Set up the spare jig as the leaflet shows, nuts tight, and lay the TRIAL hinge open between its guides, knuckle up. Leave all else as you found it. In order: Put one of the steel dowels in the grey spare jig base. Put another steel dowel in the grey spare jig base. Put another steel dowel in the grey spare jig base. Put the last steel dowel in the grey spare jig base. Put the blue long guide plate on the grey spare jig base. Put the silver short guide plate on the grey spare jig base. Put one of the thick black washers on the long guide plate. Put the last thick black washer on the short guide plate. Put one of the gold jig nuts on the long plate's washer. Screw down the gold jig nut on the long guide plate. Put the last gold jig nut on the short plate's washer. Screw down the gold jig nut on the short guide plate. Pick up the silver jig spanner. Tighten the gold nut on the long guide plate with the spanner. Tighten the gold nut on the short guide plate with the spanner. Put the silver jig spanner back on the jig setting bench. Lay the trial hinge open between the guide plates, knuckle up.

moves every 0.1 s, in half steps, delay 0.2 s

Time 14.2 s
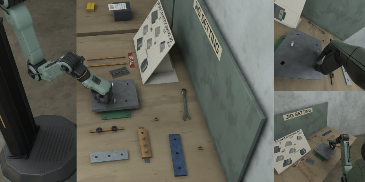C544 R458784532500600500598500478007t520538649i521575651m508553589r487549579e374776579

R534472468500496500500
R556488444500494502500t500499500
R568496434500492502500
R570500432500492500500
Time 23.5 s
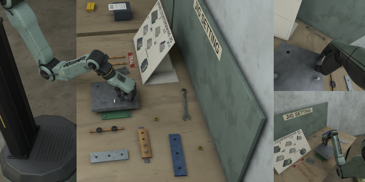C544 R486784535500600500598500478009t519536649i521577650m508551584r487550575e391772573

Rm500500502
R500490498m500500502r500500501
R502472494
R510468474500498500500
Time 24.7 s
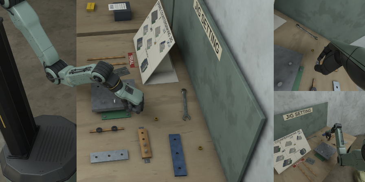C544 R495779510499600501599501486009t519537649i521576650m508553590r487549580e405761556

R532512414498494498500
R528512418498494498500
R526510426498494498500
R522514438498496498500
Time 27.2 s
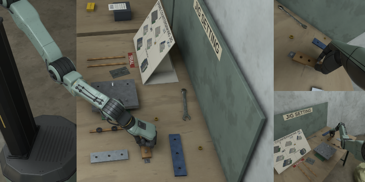C544 R507793476500600500600500496002t520541649i521572650m508553590r487549580e417739533

Rt500502500i500495500
Rt500503499i500496499m500500499
Rt501508497i501493497m500500496r500500497
Rt501512496i502490496r500500496
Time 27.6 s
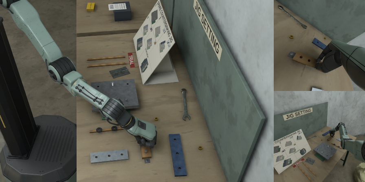C544 R507793476500600500600500496000t520543649i522569651m508553590r487549580e417739533

Rm500500496
Rt501511496i502489496m500500496r500500497
Rt502511497m500500496r500500497
Rm500500496r500500497
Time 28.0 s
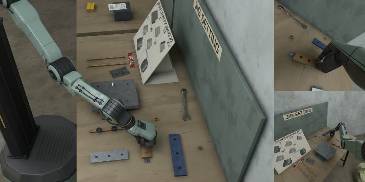C544 R507793476500600500600500496000t519544648i522568650m508553585r487549576e417739533

Rm500500496r500501497
Rr500501497
R498482504m500500497r500501497
R496460508m500500497r500501497
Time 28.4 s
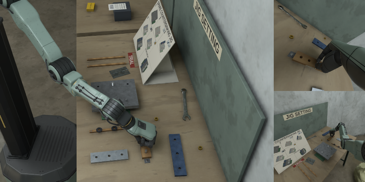C544 R507793476500600500600500496000t519544648i522568650m508553581r487549573e417739533

R486458524500502500500
R474470544m500501498r500501498
R466480558502502502500
R462482566502504502500
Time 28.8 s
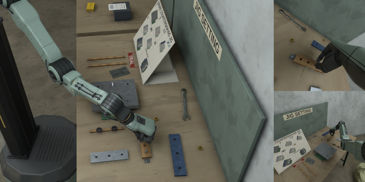C544 R505786480500600499600500495000t519544648i522568650m508553577r486551569e414745538

R460486572500504502500
R456488580500504502500
R450486586502504502500
R448486590502504502500
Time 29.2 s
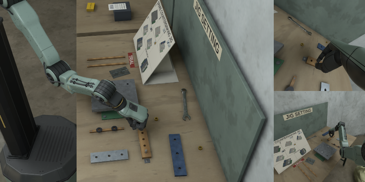C544 R497782495500600499600500492000t519544648i522568650m508554576r486551568e406757549

R448486590502504502500t503511497r500501499
R448484590502506502500
R448484592
R448486592502504502500
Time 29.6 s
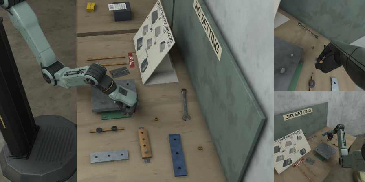C544 R485778514501600499599499489000t519544649i522568650m508554576r486552567e396767562

R450486590504506502500
R448484590504506502500
R448484590502504502500
R450486590502504502500
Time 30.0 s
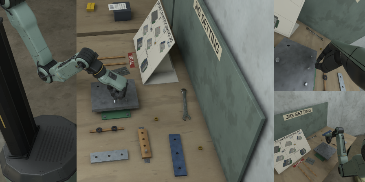C544 R475775532501600499599499485000t519544649i522568650m508554576r486552567e389772571

R450486588502506502500t504512497i501490497
R456486576
R466490558502502502500
R480496536502502502500
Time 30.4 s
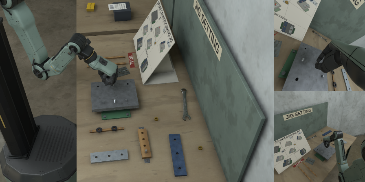C544 R463771554501600499598499480000t520545649i522568650m508554576r486552567e377776583

hold
R500500502
hold
hold
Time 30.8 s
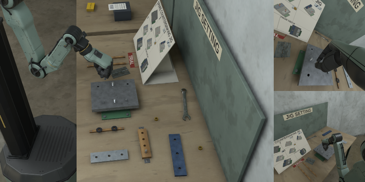C544 R459770560500600500598499479000t520545649i522569650m508554576r486552567e375777585

Rt502510496i502488496 B495500500
B485500500
B476500500
B475500500
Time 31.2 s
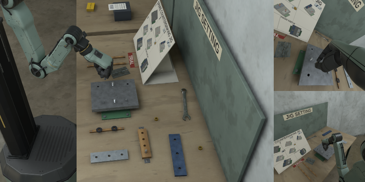C544 R458770560500600500598500479000t520545649i522569650m508554576r486552567e373776585

B484500500
hold
hold
hold
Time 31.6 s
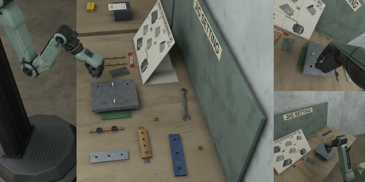C544 R448769561501600500598499479000t520544648i522568650m508554576r486552567e365776585

hold
hold
hold
hold
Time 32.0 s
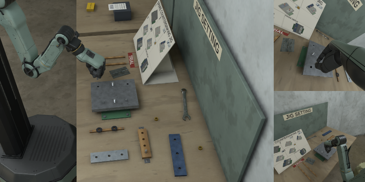C544 R449770561500600500598500479000t520544648i522568650m508554576r486552567e366776585

hold
hold
R498496500
R500486500
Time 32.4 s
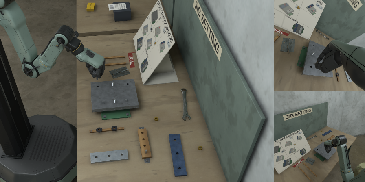C544 R449770561500600500598500479000t520544648i522568650m508554576r486552567e366776585

R500482500
R500518500
R500556498
R498560500
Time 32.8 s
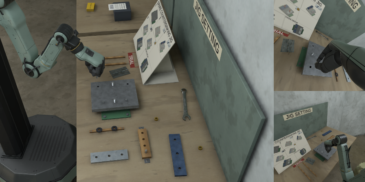C544 R449768561500600500598500479000t520544648i522568650m508554576r486552567e368776584

R498546500
R500526500
hold
hold
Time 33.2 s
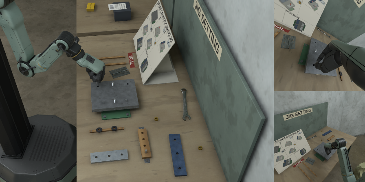C544 R449780561500600500598500479000t520544648i522568650m508554576r486552567e358777588

hold
R500504500
R502508500
hold
hold
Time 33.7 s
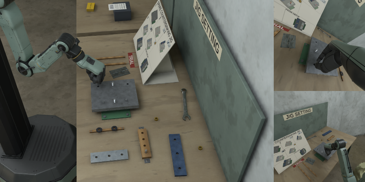C544 R449780561500600500598500479000t520544648i522568650m508554576r486552567e358778589

R500500500
Rt501511497
hold
R502502498
R502504498
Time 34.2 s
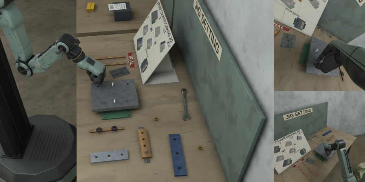C544 R449781561500600500598500479000t520545648i522568650m508554576r486552567e357778589

R502506498
R502508500
R500506500
hold
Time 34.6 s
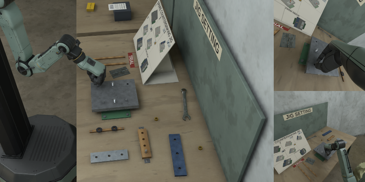C544 R450782560500600500598500479000t519545648i522568650m508554576r486552567e357778589

hold
hold
hold
R500502500
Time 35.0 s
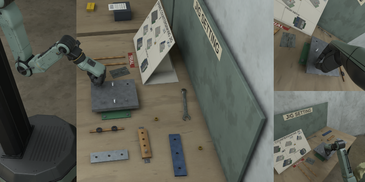C544 R450783560500600500598500479000t519545648i522568650m508554576r486552567e357778589

R500504500
R500504500
R500502500
R500502500
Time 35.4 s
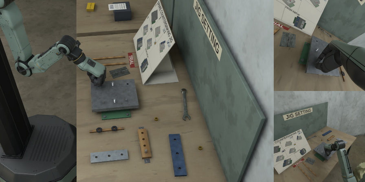C544 R450783560500600500598500479000t519545648i522568650m508554576r486552567e356778589

R500504500
hold
R500502500
R500504500
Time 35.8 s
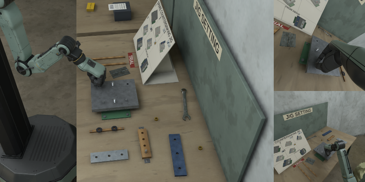C544 R450784560500600500598500479000t519545648i522568650m508554576r486552567e356778589

hold
R500502500
R502502500
R502504500
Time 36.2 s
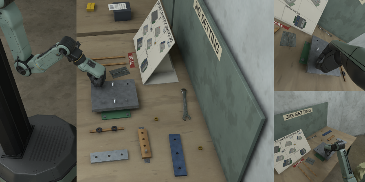C544 R450784561500600500598500479000t519545648i522568650m508554576r486552567e355778590

R500504500
hold
hold
R500502500
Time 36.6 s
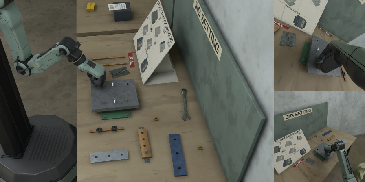C544 R450785561500600500598500479000t519544649i522568650m508554576r486552567e355778590

R502500500
R502500498
R500498498
R498496500
R500498502
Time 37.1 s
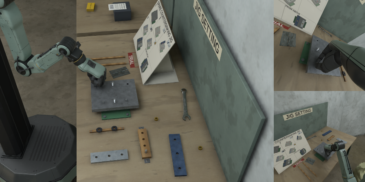C544 R450785560500600500598500479000t519544649i522568650m508554576r486552567e355778590

R500502502
R500504500
R500504500
R500504500
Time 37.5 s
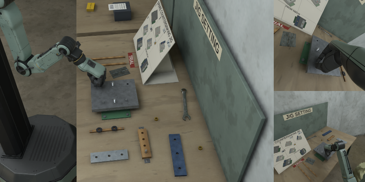C544 R450785561500600500598500479000t519544649i522568650m508554576r486552567e355778590

hold
R498502498
R498500500
R500500504
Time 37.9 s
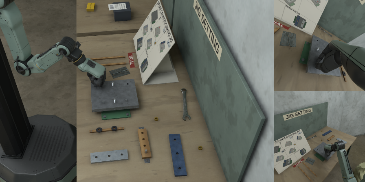C544 R449785560500600500598500479000t519544649i522568650m508554576r486552567e355778590

hold
R502498500
hold
R502500500
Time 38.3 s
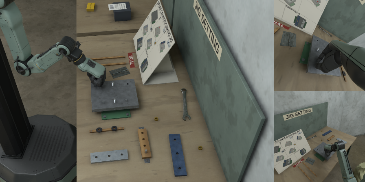C544 R450785561500600500598500479000t519544649i522568650m508554576r486552567e355778590

R502502500
R502504500
hold
R500504500
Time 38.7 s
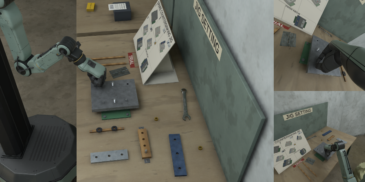C544 R450785561500600500598500479000t519544649i522567650m508554576r486552567e355778590

R500506500
R500504500t504511496
hold
hold
